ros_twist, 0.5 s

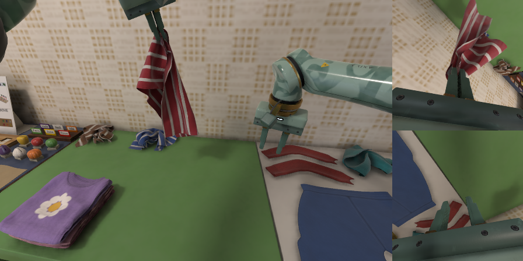R 660 -136 1002, 17 0 -99, 34 94 6, 34. L 724 178 1279, 65 -2 -76, -37 87 -33, 3. Base. Head 8 28. Camera 211 10 1280, 87 12 -47, 14 -99 0

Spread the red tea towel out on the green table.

right_twist: {linear: {x: 0.000, y: 0.000, z: 0.000}, angular: {x: 0.00, y: 0.00, z: 0.00}}
right_gripper: {position: 0.034}
left_twist: {linear: {x: 0.000, y: 0.000, z: 0.000}, angular: {x: 0.00, y: 0.00, z: 0.00}}
left_gripper: {position: 0.002}
cmd_vel: {linear: {x: 0.013, y: -0.103}, angular: {z: 0.000}}
head: {pan: 0.00, tilt: 0.00}
